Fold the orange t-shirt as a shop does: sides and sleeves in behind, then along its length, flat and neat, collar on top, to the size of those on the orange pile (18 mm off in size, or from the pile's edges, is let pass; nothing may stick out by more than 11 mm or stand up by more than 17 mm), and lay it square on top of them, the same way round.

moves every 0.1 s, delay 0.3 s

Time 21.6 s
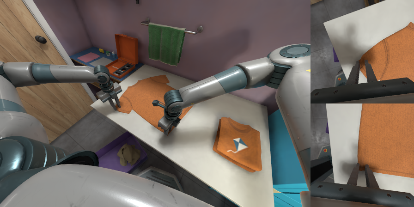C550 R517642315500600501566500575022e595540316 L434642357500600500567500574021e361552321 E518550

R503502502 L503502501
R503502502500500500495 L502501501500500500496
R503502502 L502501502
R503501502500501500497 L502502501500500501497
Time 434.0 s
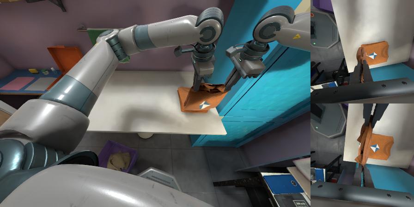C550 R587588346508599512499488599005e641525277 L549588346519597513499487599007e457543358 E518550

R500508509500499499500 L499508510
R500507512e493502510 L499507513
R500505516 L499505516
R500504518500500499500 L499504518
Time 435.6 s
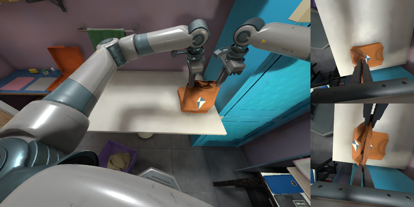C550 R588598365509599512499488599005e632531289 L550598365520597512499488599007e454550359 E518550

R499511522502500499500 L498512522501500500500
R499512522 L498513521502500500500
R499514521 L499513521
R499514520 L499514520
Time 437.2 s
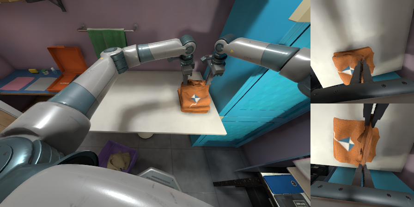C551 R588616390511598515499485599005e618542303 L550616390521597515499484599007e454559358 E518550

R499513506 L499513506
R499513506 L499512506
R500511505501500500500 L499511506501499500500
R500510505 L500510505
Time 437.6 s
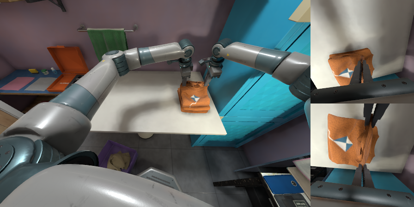C551 R588621393510598516499484599005e616546305 L550621393521597516499484599007e454562358 E518550

R500509504 L499509504
R499509503 L499508503501500500500
R499508502501499500500 L499507503
R499506502 L499506502501500500500
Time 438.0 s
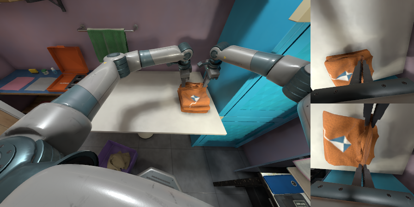C551 R588625395510598516499484599005e614548306 L550625395520596516499483599007e455564358 E518550

L499504501
R500501500501500500500
hold
hold
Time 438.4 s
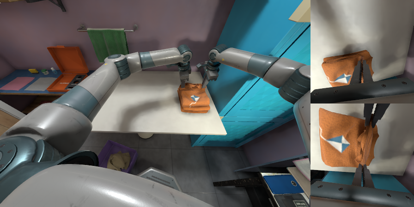C551 R588628396510598517499483599005e613550306 L550628396520596517499483599007e455566357 E518550

hold
hold
hold
L500499499
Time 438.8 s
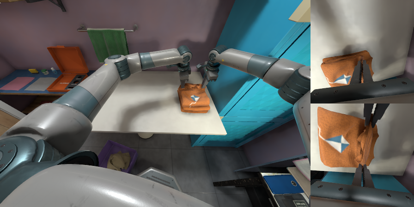C551 R588629397510598518499482598005e613551306 L550629397520596517499482598007e455566357 E518550

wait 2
L500498499
R500498499
R500496498 L500496498
R500494497500501500500 L500495497
R500492496 L500493496
R500491495 L500492495
R500490495 L500490495500500500500
R500490494499499499500 L500489494
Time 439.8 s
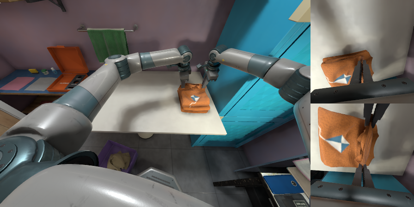C551 R588628396510598517499483598005e614550306 L550628396520596517499482598007e456566357 E518550

R500488493 L500488494
R500487492 L500487493499500500500
R500485492 L500485492
R500484491499500500500 L500484491
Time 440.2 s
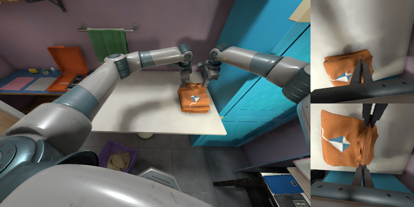C551 R588626395510598517500483598005e615549306 L550626395520596517499483598007e455565357 E518550

R500483491 L500483490
R500483489 L499483489
R500482488 L499482488499500500500
R500481487499500500500 L500481487
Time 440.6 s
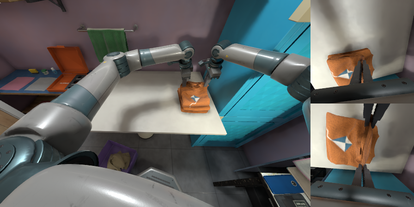C551 R588622393511598517499483599005e616546305 L551622393521596517499483599007e455563358 E518550

R500480487 L500480486
R500480486 L500480485499499500500
R500480485 L500480484
R500480483 L499480484
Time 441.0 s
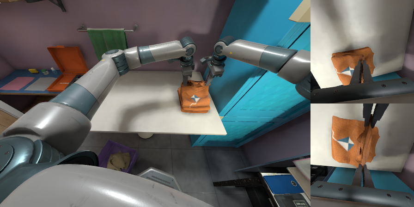C551 R588617390511598516499484599005e618543303 L551617390520597516499484599007e455560358 E518550

R500480482499500499500 L499480483499500500500
R499480481 L499479482
R499479481 L499480481
R500479481499500500500 L499480480499500500500
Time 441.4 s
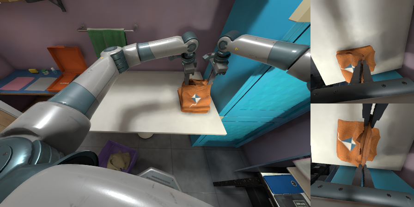C551 R588611386511598515499485599005e621539300 L551611385520597515499485599007e454557358 E518550

R500480479 L500480480e501487501
R500481479499499501500e509489490 L500480479
R500481478 L499481479
R499482478 L499482478499500500500
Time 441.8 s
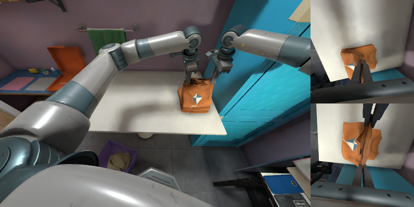C551 R588605380511598514499486599005e624535297 L551605380521597514499486599007e454555358 E518550

R499483478499500500500 L499483477
R499483478499500501500 L499483477498500501500
R499484477498500501500 L499485476
R500485476 L499486476
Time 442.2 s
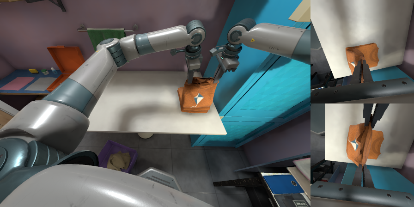C551 R588599374510599514499486599005e628531293 L551599374520597514499486599007e454550359 E518550

R500487475 L500487476499499500500
R499488476499500500500 L499488476499499500500
R499490476 L499489477
R499492476498500500500 L499492477499500501500
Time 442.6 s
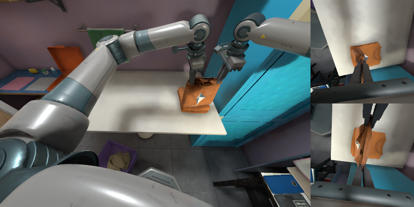C551 R588594367509599512499488599005e631529289 L551594367520597512500487599007e455547358 E518550

R499494477 L499494477498500501500
R499496478 L499497477
R499498479 L499498479
R499500480 L498500480
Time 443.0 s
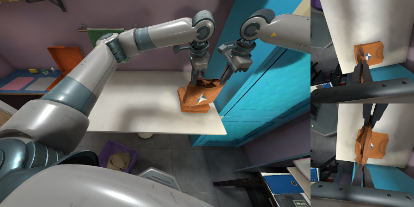C550 R588591360509599512499488599005e635527285 L551591360520597512499488599007e456546358 E518550

R499501481 L499501481
R499502482499499501500 L499502482
R499503484 L499503484
R499503485 L499504485
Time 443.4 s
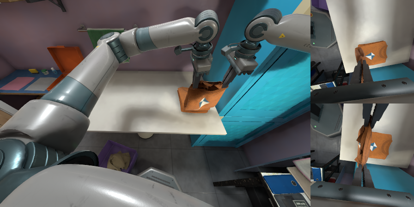C550 R588590353509599511500489599005e638527282 L551591353519598511499489599007e457545358 E518550

R499503487500500500500 L499504487
R499503488 L499503488
R499503490 L498502490
R499502491 L498502491
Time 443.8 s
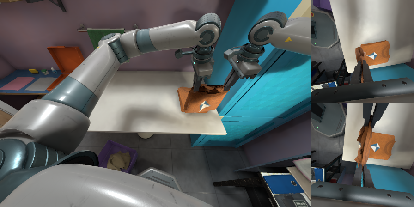C550 R588592348508599510499490599005e640527279 L551592348519598511499489599007e458546358 E518550

R499501492 L499502493
R499501494 L499501494
hold
hold
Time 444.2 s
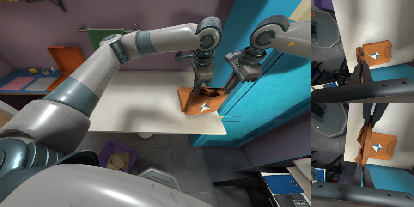C550 R588593345509599510499490599005e642528277 L551593345519598510499489599007e458547358 E518550

hold
hold
hold
hold
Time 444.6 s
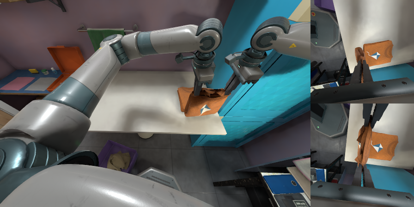C550 R588593344508599510499490599005e642528276 L551593344519598510499490599007e459547358 E518550

R498498499
hold
hold
hold
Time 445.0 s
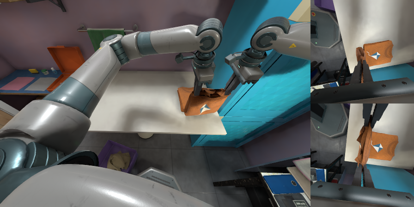C550 R588593344508599510499490599005e642528276 L551593343519598510499490599007e459547358 E518550

hold
R499499500
hold
hold
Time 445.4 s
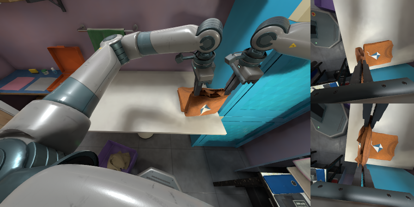C550 R588593344509599510499490599005e642528277 L551593343519598510499490599007e459547358 E518550

hold
hold
hold
hold
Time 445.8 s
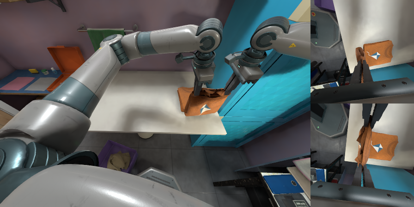C550 R588593344509599510499490599005e642528277 L551593343519598510499490599007e459547358 E518550

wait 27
R498501499e498498502 L498501500
R498503500 L498503501500499499500
R498505501 L497506502
R498507502 L497507502
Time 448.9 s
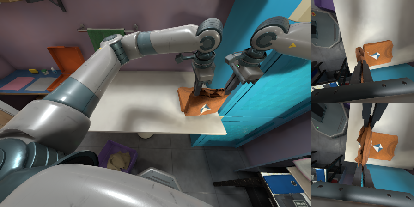C550 R588593344509599510499490599005e642528277 L551593343519598510499490599007e459547358 E518550

R497508503 L497508503
R497508504 L497508504
R498507506 L497507506
R498506508501500499500 L497506508501500500500
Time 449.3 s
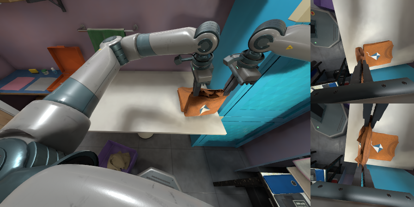C550 R588595345508599510499490599005e642528277 L551595344519598510499490599007e458548358 E518550

R498505510 L498505511
R499504513 L499503513
R499502516 L499502515
R500501518501499500500 L499500517
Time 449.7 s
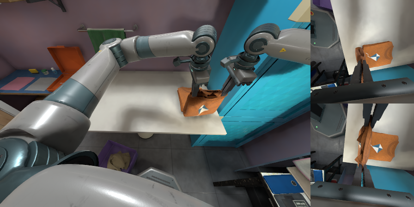C550 R588598347509599510499490599005e641530279 L550598346519598511499489599007e457550358 E518550

R500499519 L499500519
R500499520 L500499521501499499500
R500499521501500499500 L500500521
R499500522501500499500 L500501521
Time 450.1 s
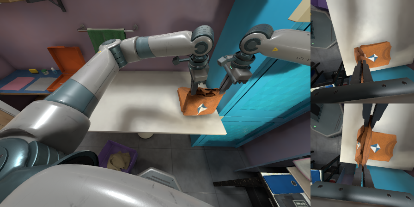C550 R588599352509599511499489599005e639531281 L550599351519598511499489599007e456551359 E518550

R499502522 L499502522
R499503521 L499503522
R499504521 L499503522501500500500
R500505521501500499500 L499505521
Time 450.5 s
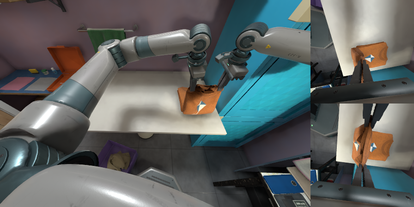C550 R588599359509599511499489599005e636531285 L551599358520597512498488599007e455551359 E518550

R499506521 L499506521501500499500
R499507521502500499500 L499508521
R499508521 L499509521501500499500e498505500
R499510521 L499510521e499504500
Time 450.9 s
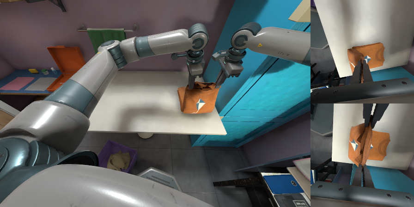C550 R588601365510599512499489599005e633532289 L551601365520597512499488599007e454552359 E518550

R499511520 L499510521
R500513520501500499500 L499511520
R500513520 L499512520502500499500
R500514519502500499500 L499514519
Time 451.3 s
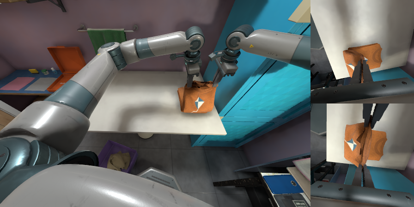C550 R588604372510599513499487599005e629534293 L551604372520597512499488599007e453554359 E518550

R499514518 L499515518
R499515517 L499515517
R500515516 L499515516501499500500
R499516515 L499515515
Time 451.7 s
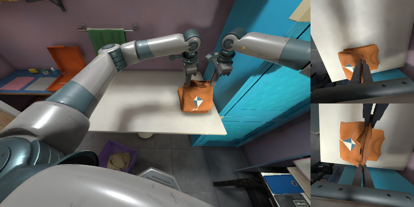C551 R588608379511599513499487599005e626537296 L551608378521597514499486599007e453555359 E518550

R499516514 L499516514
R499516513502499499500 L499516513
R499515512 L499516512501500500500
R499515511 L499515512
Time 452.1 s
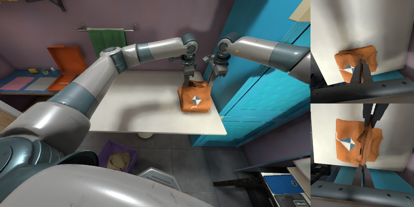C551 R588613384511598514499486599005e622540300 L551613384521597514499486599007e453558358 E518550

R500515511501500500500 L499514511502500500500
R500514510 L499514510
R500514509501500500500 L499514509
R499513508502500500500 L500513508
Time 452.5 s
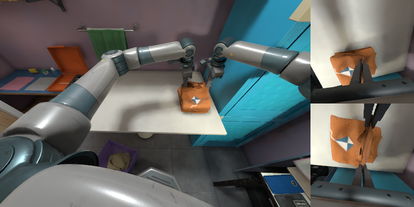C551 R588619388511598515499485599005e620544302 L550619388521597515499485599007e454561358 E518550

R500512508 L499512508
R500511507 L499511507501499500500
R500510506 L499510506
R499510506 L499509506502500500500
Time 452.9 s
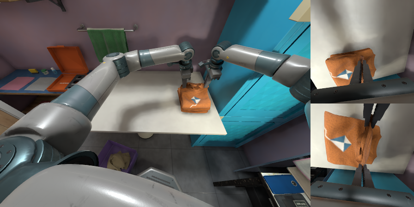C551 R588623391511598516499484599005e617547304 L550623391521597515499484599007e454564358 E518550

R499509505501500500500 L499508505
R499508504 L499508505
R500506503 L499507504
R500504503 L499505503501499500500
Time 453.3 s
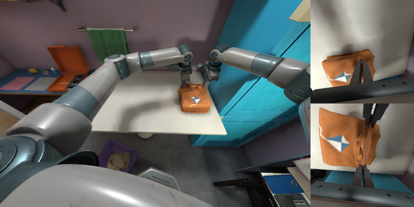C551 R588627394511598517499483599005e616549305 L550627393520596516499483599007e455566357 E518550

hold
R499501501
hold
hold
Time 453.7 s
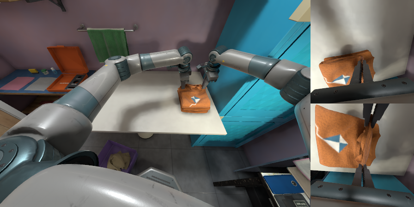C551 R588629395511598517499483599005e615551306 L550629395520596517499483598007e455567357 E518550

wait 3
R500499498
hold
hold
L500499499
hold
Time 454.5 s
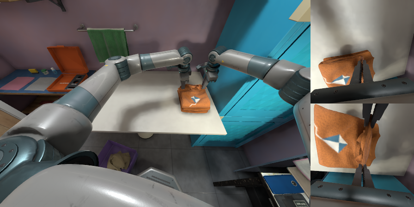C551 R588630395511598517499483599005e614551306 L550630395520596518499482598007e455567357 E518550

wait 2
R500497498 L499498499500500500500
R500495497e499497501 L499496498
R500493496e499495500 L499494497500501500500
R500491495 L499492495
R500490494 L499490494
R500489494 L500489494499500500500
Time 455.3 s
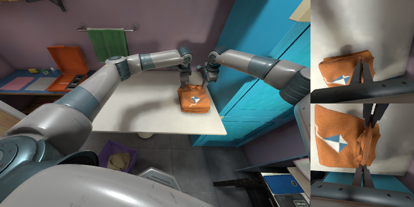C551 R588629395511598517499483599005e615551306 L550630395520596517499482598007e455567357 E518550

R500488493499500500500 L500487493
R500487492 L500486492
R500485490 L499485491
R500483489 L499484491499500500500
